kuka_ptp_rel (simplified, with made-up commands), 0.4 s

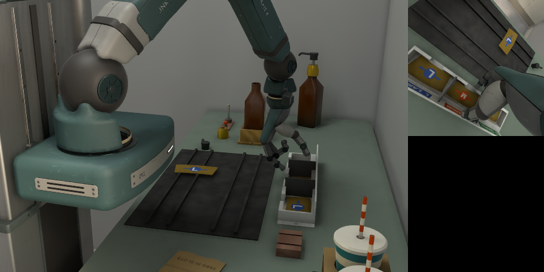R joints -59 41 103 32 -119, 358 420 73, 64 3 -77, -77 8 -63, 38, tips 15 10 125, 15 84 125, 7 43 74. Torso joints 647. Base. Camera 474 -734 526, -27 91 -33, 96 29 0

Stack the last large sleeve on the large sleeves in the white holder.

PTP_REL {A1 -3.88, A2 -2.24, A3 -0.82, A4 8.76, A5 38.07}
GRIP(40.6)
